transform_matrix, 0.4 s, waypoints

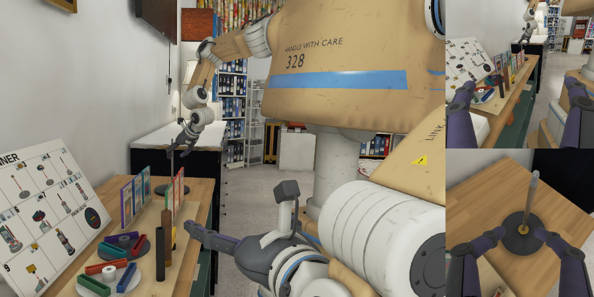R 138 -651 965, 11 -69 -71, -99 -16 0, 43, tips 0 -30 146, 0 30 147. L 381 135 1040, -26 -96 -7, -96 26 1, 126, tips 0 75 146, 0 -74 147. Base. Camera 632 473 1223, -53 -83 -18, -85 53 3
right matrix: 0.115 -0.987 0.111 0.138 -0.702 -0.160 -0.694 -0.651 0.703 0.002 -0.711 0.965; gripper: 0.043; thumb: 0.000 -0.030 0.146; index: 0.000 0.030 0.147
left matrix: -0.004 -0.965 -0.263 0.381 -0.071 0.262 -0.962 0.135 0.997 0.015 -0.070 1.040; gripper: 0.126; thumb: 0.000 0.075 0.146; index: 0.000 -0.074 0.147
base: 0.000 0.000 0.000

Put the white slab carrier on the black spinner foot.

right matrix: 0.358 -0.916 0.180 0.191 -0.814 -0.401 -0.421 -0.569 0.458 0.005 -0.889 0.995; gripper: 0.042; thumb: 0.000 -0.029 0.146; index: 0.000 0.029 0.147
left matrix: -0.005 -0.965 -0.262 0.381 -0.072 0.261 -0.963 0.135 0.997 0.013 -0.070 1.040
